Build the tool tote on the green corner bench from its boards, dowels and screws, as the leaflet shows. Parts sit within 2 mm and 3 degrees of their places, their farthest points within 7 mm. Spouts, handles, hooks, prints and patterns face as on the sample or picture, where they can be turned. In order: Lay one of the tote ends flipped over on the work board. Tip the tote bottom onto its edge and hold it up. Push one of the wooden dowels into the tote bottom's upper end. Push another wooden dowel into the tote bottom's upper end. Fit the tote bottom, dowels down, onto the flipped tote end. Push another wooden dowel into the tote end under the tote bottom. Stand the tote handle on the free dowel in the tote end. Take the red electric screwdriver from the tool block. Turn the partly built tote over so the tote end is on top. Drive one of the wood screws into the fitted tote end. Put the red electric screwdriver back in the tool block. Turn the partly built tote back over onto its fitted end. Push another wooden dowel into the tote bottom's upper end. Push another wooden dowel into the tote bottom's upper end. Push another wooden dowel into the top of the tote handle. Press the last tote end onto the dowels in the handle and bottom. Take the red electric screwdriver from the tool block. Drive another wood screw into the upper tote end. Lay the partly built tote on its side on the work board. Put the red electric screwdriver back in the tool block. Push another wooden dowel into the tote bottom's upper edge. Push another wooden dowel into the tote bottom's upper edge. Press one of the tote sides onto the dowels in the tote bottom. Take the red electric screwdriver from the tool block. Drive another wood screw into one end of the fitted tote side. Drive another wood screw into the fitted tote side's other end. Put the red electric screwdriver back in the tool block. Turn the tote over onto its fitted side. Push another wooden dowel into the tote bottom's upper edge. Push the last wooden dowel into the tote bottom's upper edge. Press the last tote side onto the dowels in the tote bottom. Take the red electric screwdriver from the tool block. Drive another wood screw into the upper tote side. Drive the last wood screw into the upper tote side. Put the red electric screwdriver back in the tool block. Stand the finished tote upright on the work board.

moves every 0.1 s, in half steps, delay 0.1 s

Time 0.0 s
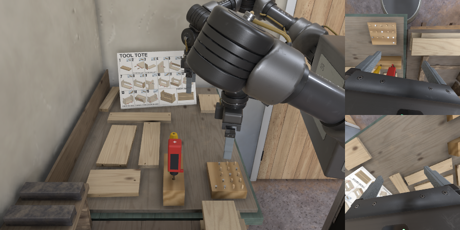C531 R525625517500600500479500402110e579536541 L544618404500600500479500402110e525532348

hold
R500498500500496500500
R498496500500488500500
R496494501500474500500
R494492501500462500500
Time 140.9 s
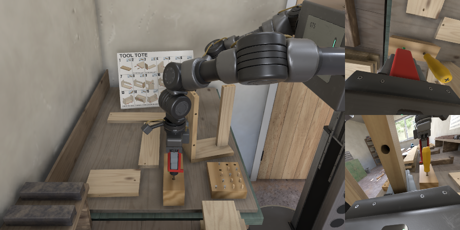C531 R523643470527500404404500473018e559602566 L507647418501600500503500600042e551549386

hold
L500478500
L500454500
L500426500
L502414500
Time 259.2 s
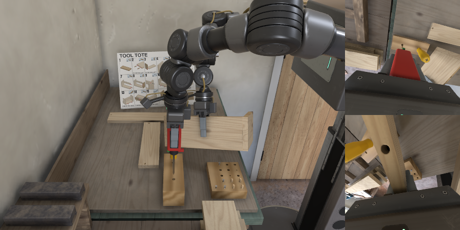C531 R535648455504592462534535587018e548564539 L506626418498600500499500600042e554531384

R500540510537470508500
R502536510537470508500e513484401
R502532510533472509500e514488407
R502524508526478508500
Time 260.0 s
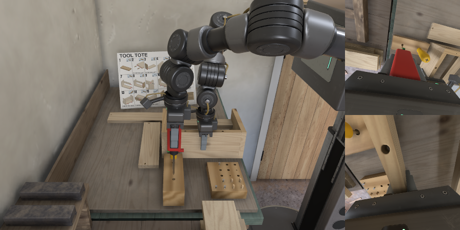C531 R535662458500600498500502600018e551562510 L506626418498600500499500600042e554531384

R504494501506500501500
L502496500
hold
hold
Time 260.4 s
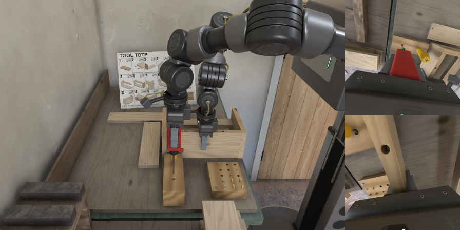C531 R535662458500600499500501600018e552562509 L506626418498600500499500600042e554531384

hold
hold
R501494504 L504494501
R503492503 L504494501
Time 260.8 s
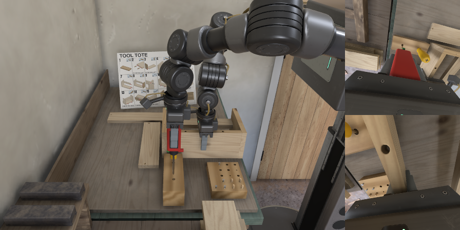C531 R535662458500600499500501600018e552562509 L506626418498600500499500600042e554531384

hold
hold
hold
R502508502 L502514502
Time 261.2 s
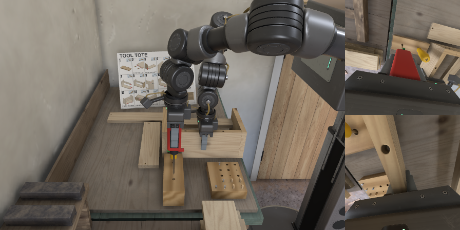C531 R535661458500600499500501600018e551562510 L506626418498600500499500600042e555531384

R502522502 L502530502
R502532502 L502536500e491540496
R502532502 L502532500500498500500
R502526502 L502534500
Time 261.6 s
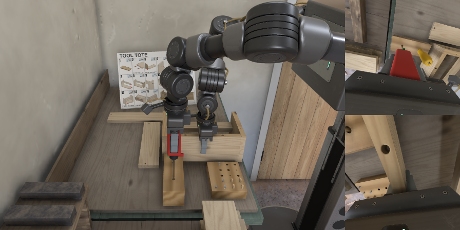C531 R535666458500600499499501600018e552565509 L506631418498600500499500600042e553535384

R502516502 L502538502
R503504503 L504542501
L504544501
L502542500
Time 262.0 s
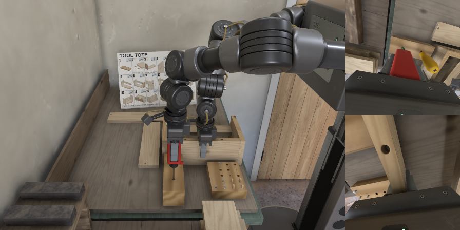C531 R535671458500600500500500600018e553569508 L506640418498600500498500600042e552542384

L502538500
L502522500
hold
R502494502
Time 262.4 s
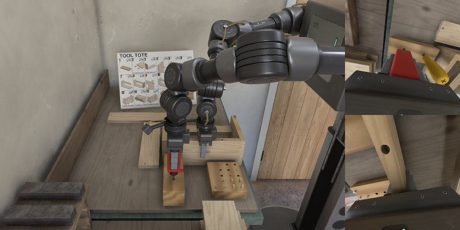C531 R535671458500600500500500600018e553569508 L506647418498600500499500600042e551547385

hold
hold
hold
hold
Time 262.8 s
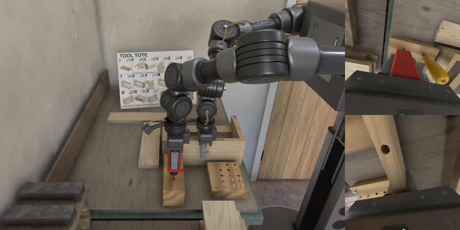C531 R535671458500600500500500600018e553569508 L506647418498600500498500600042e551548385

R502494500
hold
hold
hold
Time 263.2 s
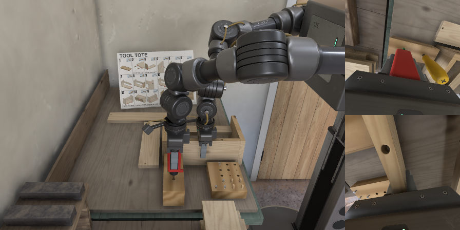C531 R535671458500600500499500600018e553569507 L506647418498600500498500600042e551548385

hold
L502498502500500500522
hold
hold
hold
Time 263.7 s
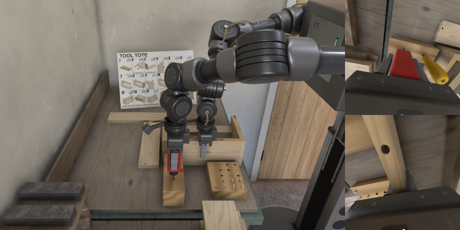C531 R535671458500600500500500600018e553569507 L506647418498600500498500600052e551548385

hold
hold
hold
hold
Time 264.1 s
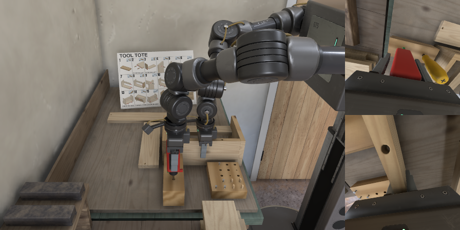C531 R535671458500600500500500600018e553569507 L506647418498600500498500600064e551547385

R502500502500502500528
hold
R502500502500500500500
hold
